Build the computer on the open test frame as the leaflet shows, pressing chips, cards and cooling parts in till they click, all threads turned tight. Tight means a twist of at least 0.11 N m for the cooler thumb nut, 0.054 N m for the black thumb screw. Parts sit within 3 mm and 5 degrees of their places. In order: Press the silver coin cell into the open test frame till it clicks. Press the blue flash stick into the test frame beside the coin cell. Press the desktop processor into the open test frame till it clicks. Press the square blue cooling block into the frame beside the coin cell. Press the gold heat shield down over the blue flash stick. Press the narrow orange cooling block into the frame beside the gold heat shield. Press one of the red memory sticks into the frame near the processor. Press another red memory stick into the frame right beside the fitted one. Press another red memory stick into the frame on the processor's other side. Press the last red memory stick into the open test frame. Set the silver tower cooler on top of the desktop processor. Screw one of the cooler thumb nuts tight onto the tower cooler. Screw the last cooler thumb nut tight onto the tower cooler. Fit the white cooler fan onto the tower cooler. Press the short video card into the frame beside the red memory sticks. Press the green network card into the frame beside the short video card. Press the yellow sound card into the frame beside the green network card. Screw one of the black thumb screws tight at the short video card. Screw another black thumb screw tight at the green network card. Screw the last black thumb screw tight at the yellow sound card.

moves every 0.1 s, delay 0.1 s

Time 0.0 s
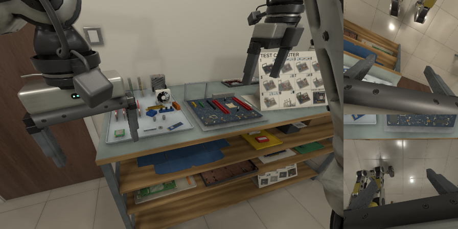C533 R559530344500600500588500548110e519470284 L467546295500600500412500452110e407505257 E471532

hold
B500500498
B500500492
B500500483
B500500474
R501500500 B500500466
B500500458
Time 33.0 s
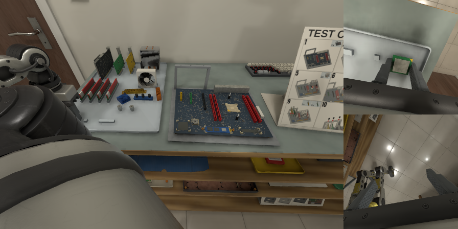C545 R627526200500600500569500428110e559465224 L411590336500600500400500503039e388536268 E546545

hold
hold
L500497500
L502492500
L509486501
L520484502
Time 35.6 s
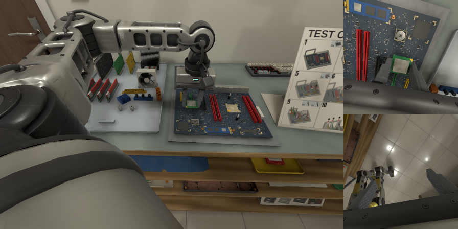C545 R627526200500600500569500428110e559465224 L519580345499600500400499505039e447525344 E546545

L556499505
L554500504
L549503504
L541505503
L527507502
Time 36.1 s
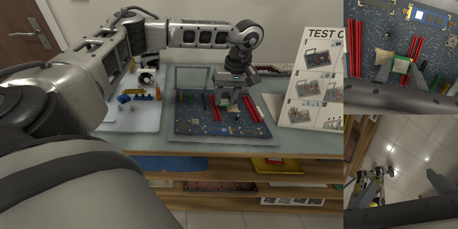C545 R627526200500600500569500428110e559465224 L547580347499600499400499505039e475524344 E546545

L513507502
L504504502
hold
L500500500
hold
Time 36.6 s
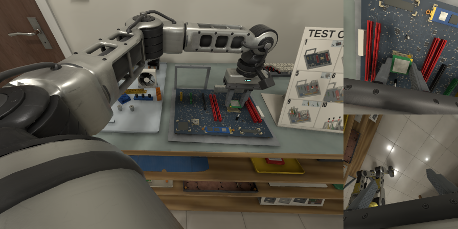C545 R627526200500600500569500428110e559465224 L555583347500600500400500505039e483525342 E546545

hold
L500501499
L500503497
L500505498
L500505499500501500500
L500505500
L500505500
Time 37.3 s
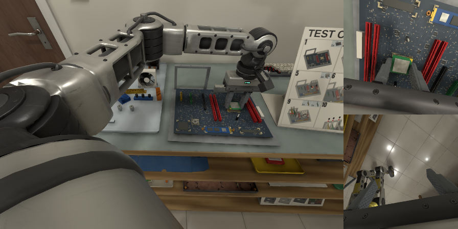C545 R627526200500600500569500428110e559465224 L555584347500600500400500505039e483526343 E546545

hold
L500501500
hold
hold
L500500500500500500510
L500500500500500500506
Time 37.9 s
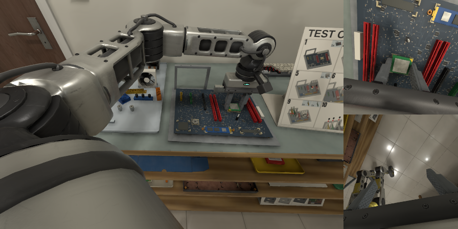C545 R627526200500600500569500428110e559465224 L555586347500600500400500506039e483527343 E546545

hold
hold
L500498500
L500493500
L500491501
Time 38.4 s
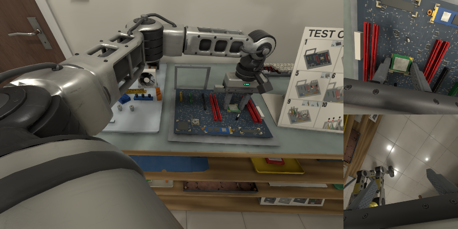C545 R627526200500600500569500428110e559465224 L555585347500600500400500506045e483527342 E546545

L500494502
L500498502
hold
hold
L500500500500500500460
L500500500500500500460
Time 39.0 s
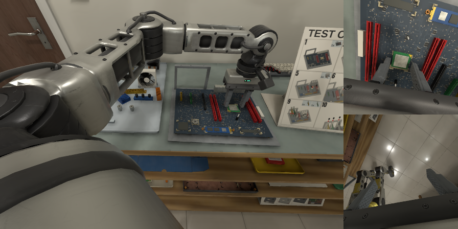C545 R627526200500600500569500428110e559465224 L555583347500600500400500506045e483525343 E546545

L500500500500500500460
hold
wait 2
L500502500
L500505500
L500508500
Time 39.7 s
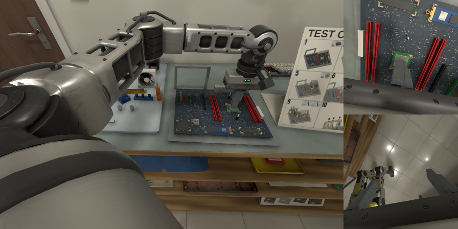C545 R627526200500600500569500428110e559465224 L555583347500600500400500506000e483526343 E546545

L500510500
L500513500
L500518500
L500521500500500501500
hold
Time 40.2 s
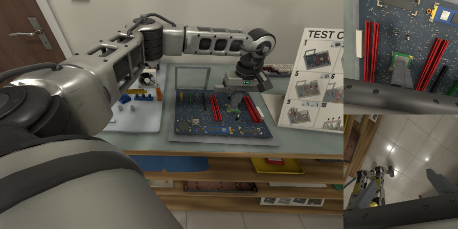C545 R627526200500600501569500428110e560465225 L555585348501600500400501506000e483527343 E546545

hold
L500511500
L500504500
L500508500
L500514500
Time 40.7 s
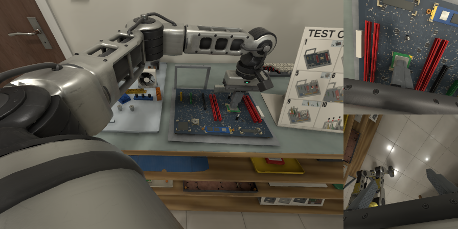C545 R627526200500600500569500428110e560465224 L555584347500600500400500506000e483526343 E546545

L500521500
L500526500
L500528500
hold
hold
hold
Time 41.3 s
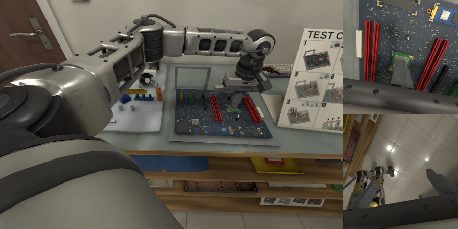C545 R627526200500600501569500428110e560465225 L556585348501600500400501506000e484527343 E546545

L500515500
L500505500
L500508500
L500514500
L500522500
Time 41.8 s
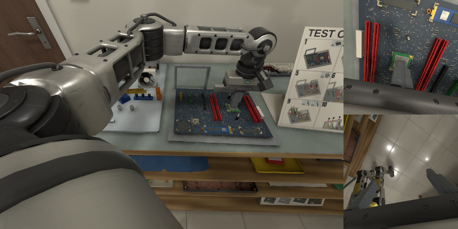C545 R627525200500600500569500428110e560465225 L555584348500600500400500506000e483527343 E546545

L500527500
L500529500
hold
hold
hold
L500521500
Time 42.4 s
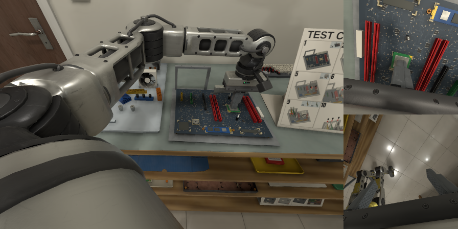C545 R627526200500600501569500428110e560465225 L556585348501600500400501506000e484527343 E546545

L500513500
L500508500
L500503500
L500502501
L500502502
L500502504
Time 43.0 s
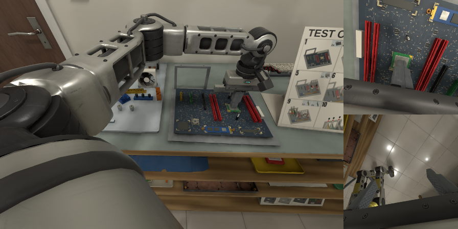C545 R627525200500600500569500428110e559465224 L555584347500600500400500506000e483527343 E546545

L500502504
hold
hold
L500502500500498500500
L500502499500496500500
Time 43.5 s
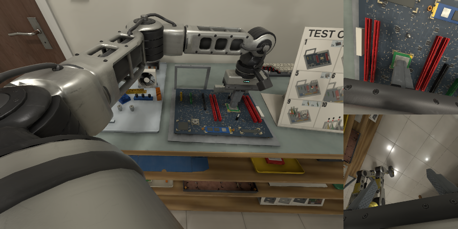C545 R627525200500600500569500428110e559465224 L555584349500600500400500506000e483527343 E546545

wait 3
L500504500
L500505500
L500509500
L500513500
L499517500
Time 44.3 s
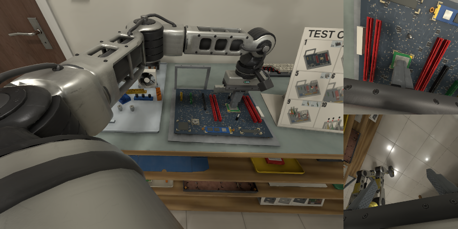C545 R627526200500600500569500428110e560465225 L555585349501600500400501502000e483527343 E546545

L499520500
hold
hold
L500515499
L499510500
Re500500500 L497500500e498495500
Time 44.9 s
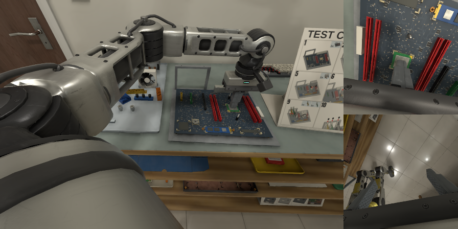C545 R627526200500600501569500428110e560465225 L555585349501600501400501502000e483527343 E546545

L492491501500499501500
L480486502500496500500
L468486504500493500540
L456492507500490500540
L449497508500489500540
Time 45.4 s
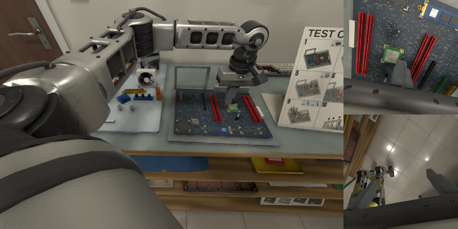C545 R627525200500600500569500428110e560465224 L547580349500600500400500497000e475524344 E546545

L446499508500488500522
L445499508499488500500
L446499508499488500500
L446500508500488501500
L446500508500488501500
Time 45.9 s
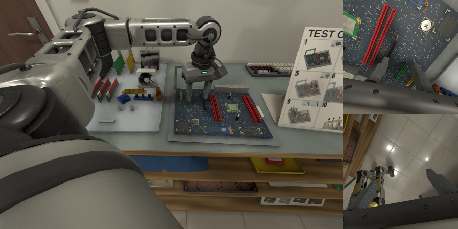C545 R627526200500600500569500428110e560465224 L519579354501600500403501476053e447525344 E546545

L446499508500488500500
L445499508500488500500
L445500508500488501500
L446500508499488501500
L446499508499488500500
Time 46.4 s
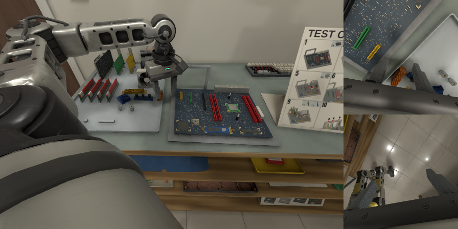C545 R627526200500600500569500428110e560465224 L490579358500600500411500455053e422527334 E546545

L446499508500488500500
L446500508500489501500
Re500500500 L448499508500489501500e475508472
L452499507500489500500
L464500505500492500500
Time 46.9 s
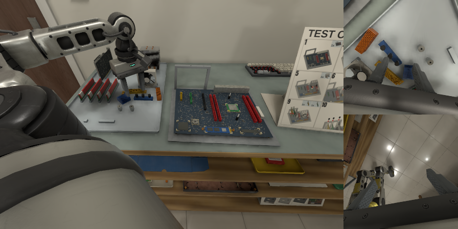C545 R627526200500600500569500428110e560465224 L461578362500600500423500437053e404530318 E546545

L476500503500495501500
L489500502
hold
hold
hold
L500500500
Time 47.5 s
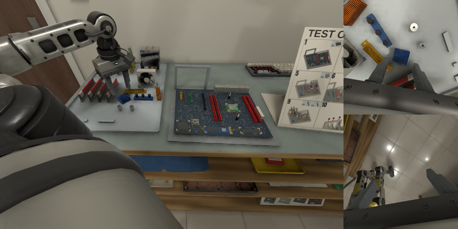C545 R627526200500600500569500428110e559465224 L450578364500600500428500430053e400531312 E546545

L500501500
L500504500
L500508500
L500514500
L500518500
L500517500
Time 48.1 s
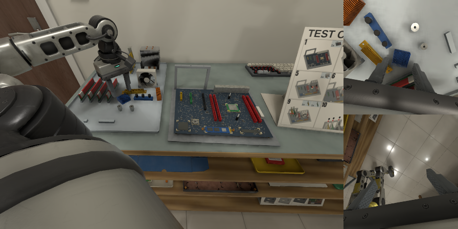C545 R627526200500600500569500428110e559465224 L450582364500600500428500430053e400531312 E546545

L500515500
L500510500
L500506500
L500503500
hold
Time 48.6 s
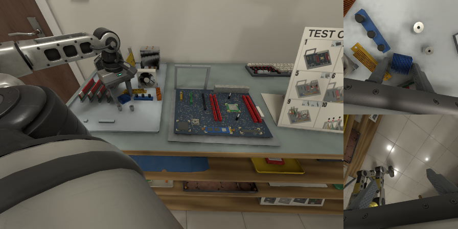C545 R627526200500600500569500428110e559465224 L450588364500600500428500430053e400531312 E546545

hold
hold
L500500500500500500460
L500500500500500500460
L500500500500500500461
hold
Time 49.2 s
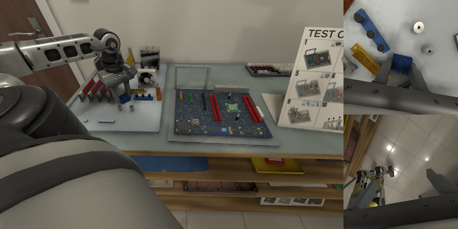C545 R627526200500600500569500428110e559465224 L450589364500600500428500430039e400531312 E546545

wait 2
L501495500
L503490498500501500500
L510482494500504500500
L518478489500507500500
L528481482500511500500
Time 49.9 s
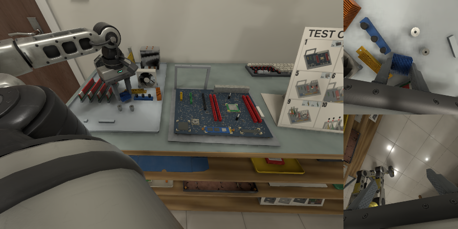C545 R627526200500600500569500428110e560465224 L453583362500600500426500433039e400530312 E546545

L536488476500515500500
L541494473500517500500
L543498472499518500500
L544500472499518500500
L544501471500518499500
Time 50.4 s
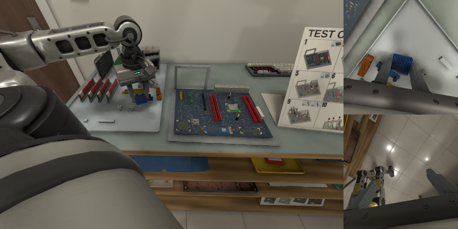C545 R627526200500600500569500428110e559465224 L473579349499600500410499457039e406529320 E546545

L544501471500517499500
L544500471499517500500
Re500500500 L544500472499518500500e538493528
L543501472500518499500
L538503475500516499500
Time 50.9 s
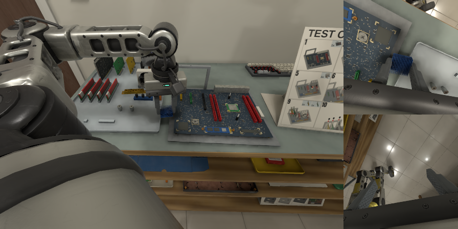C545 R627526200500600500569500428110e559465224 L496579334499600500401499489039e422527334 E546545

L531506479500513500500
L521507487500508500500
L511507494500504499500
L503504498
hold
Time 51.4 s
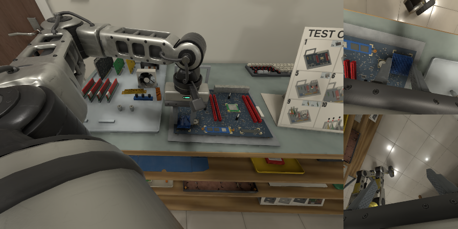C545 R627526200500600500569500428110e559465224 L508582326500600500400500505039e438525341 E546545

hold
L500500500
hold
L500502500
L500504500
L500506500
L500507501
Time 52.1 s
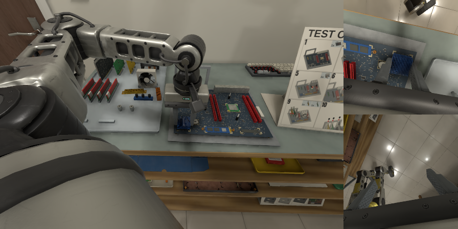C545 R627526200500600500569500428110e559465224 L508583326500600500400500505039e438526341 E546545

L500507500
L500505500
hold
hold
L500508500
L500513500
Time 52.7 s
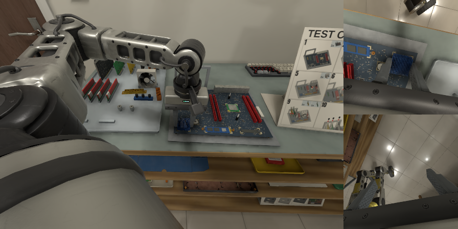C545 R627526200500600500569500428110e560465224 L508585326500600500400500505039e438527342 E546545

L500517500
L500520500
L500520500
L500519500
L500513500
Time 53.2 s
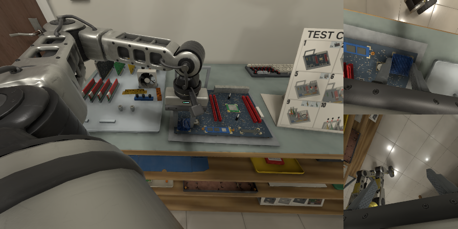C545 R627526200500600501569500428110e560465225 L509585327501600502400500505039e438527342 E546545

L500507500
L500502500
L500498500
hold
L500497500
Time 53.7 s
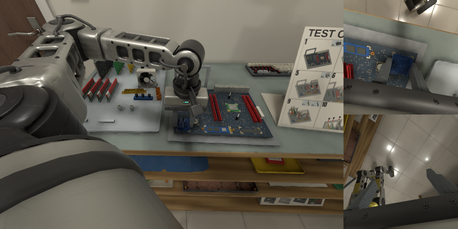C545 R627525200500600500569500428110e559465224 L508585326500600501400500505039e438527341 E546545

hold
hold
L500497500498500501510
L500497500498500501509
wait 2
L500501500500500500500
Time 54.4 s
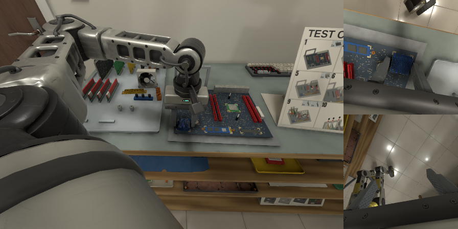C545 R627526200500600500569500428110e559465224 L508584326500600500400500505048e438527342 E546545

hold
hold
L500496500
L499491501500499500500
L493485507500494500500
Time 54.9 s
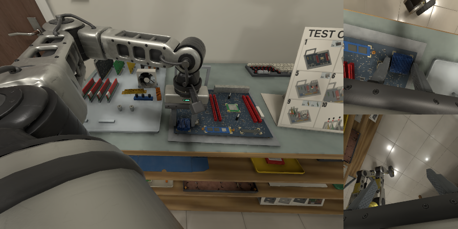C545 R627526200500600500569500428110e559465224 L508583326500600500400500505048e438526341 E546545

L486482515500486500500
L476484525500476500500
L468488533500469500485
L463489537500465500500
L461490539500463500500
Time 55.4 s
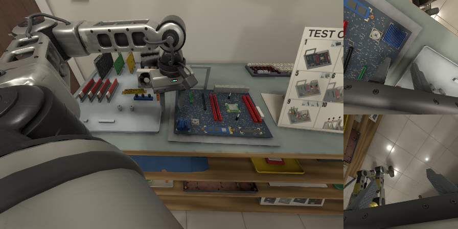C545 R627526200500600500569500428110e560465224 L497575338500600500406500467033e427526337 E546545

L461490540500463500500
L461490540500463501500
L462490539500463501500
L462491539501462501500
L462491540501462500500
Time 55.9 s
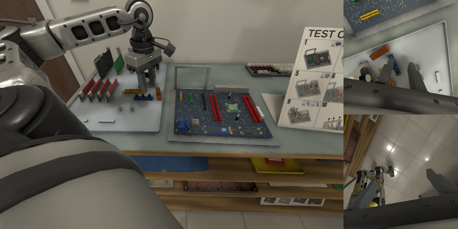C545 R627526200500600500569500428110e560465224 L476570359500600499448499414033e413528327 E546545

L462492539500464500500
L467499534500469501500
L474509527501474501500
L484521517501484500500
L492529508501493500500
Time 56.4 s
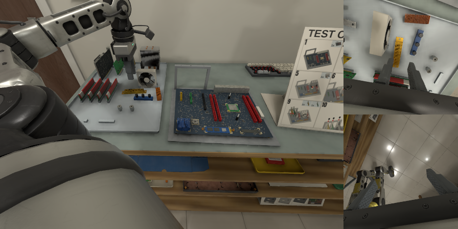C545 R627526200500600500569500428110e559465224 L459570376500600500504500400033e410528325 E546545

L497526503
L500517500500500500500
L501508500500500500500
hold
L500500500
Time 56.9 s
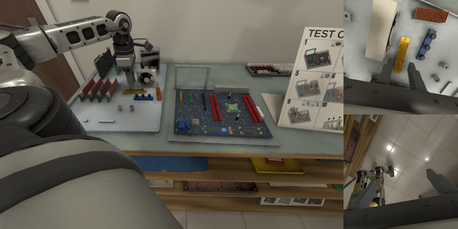C545 R627526200500600500569500428110e560465224 L458580377500600500507500400033e410528324 E546545

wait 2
L500503500
L500508500
L500514501
L500518501
L501517501
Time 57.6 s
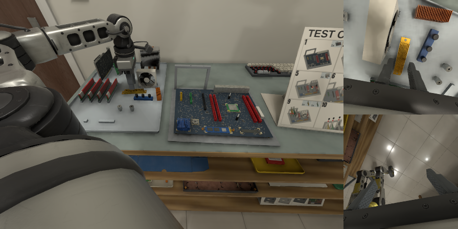C545 R627526200500600500569500428110e559465224 L458583378500600500507500400033e410528324 E546545

L500514500
L500509500
L500506500
hold
hold
